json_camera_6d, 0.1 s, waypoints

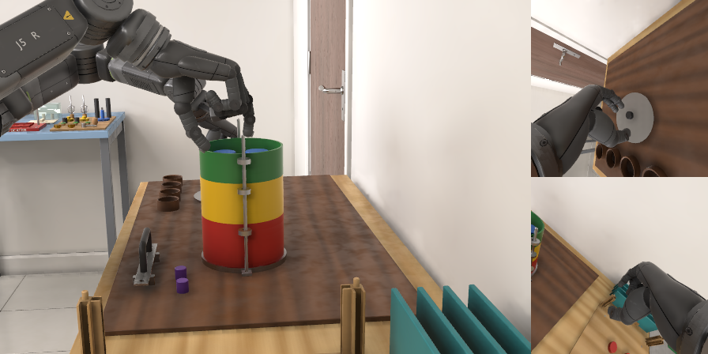R -52 -55 882, 27 92 29, 93 -33 19, 28, tips 15 17 124, 15 77 126, 7 44 74, -10 40 66, -22 39 59. L -109 -33 1602, -15 89 44, -80 16 -58, 42, tips 14 -19 124, 24 -75 125, 6 -75 125, -10 -40 66, -21 -39 60. Base. Camera 456, -2 -97 -24
{"right": {"position": [-0.052, -0.055, 0.882], "rotation": [-0.268, -0.223, 0.937, 0.926, -0.328, 0.186], "gripper": 0.028, "thumb": [0.015, 0.017, 0.124], "index": [0.015, 0.077, 0.126], "middle": [0.007, 0.044, 0.074], "ring": [-0.010, 0.040, 0.066], "little": [-0.022, 0.039, 0.059]}, "left": {"position": [-0.109, -0.033, 1.602], "rotation": [0.584, 0.438, -0.683, -0.798, 0.158, -0.581], "gripper": 0.042, "thumb": [0.014, -0.019, 0.124], "index": [0.024, -0.075, 0.125], "middle": [0.006, -0.075, 0.125], "ring": [-0.010, -0.040, 0.066], "little": [-0.021, -0.039, 0.060]}, "base": [0.000, 0.000, 0.000]}

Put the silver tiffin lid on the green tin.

{"right": {"position": [-0.052, -0.055, 0.882], "rotation": [-0.267, -0.222, 0.938, 0.926, -0.328, 0.186], "gripper": 0.028, "thumb": [0.015, 0.018, 0.124], "index": [0.015, 0.077, 0.126], "middle": [0.007, 0.044, 0.073], "ring": [-0.010, 0.040, 0.066], "little": [-0.021, 0.039, 0.059]}, "left": {"position": [-0.104, -0.015, 1.650], "rotation": [0.577, 0.447, -0.683, -0.803, 0.160, -0.574], "gripper": 0.041, "thumb": [0.014, -0.019, 0.124], "index": [0.024, -0.075, 0.125], "middle": [0.006, -0.074, 0.125], "ring": [-0.010, -0.040, 0.066], "little": [-0.021, -0.039, 0.058]}, "base": [0.000, 0.000, 0.000]}
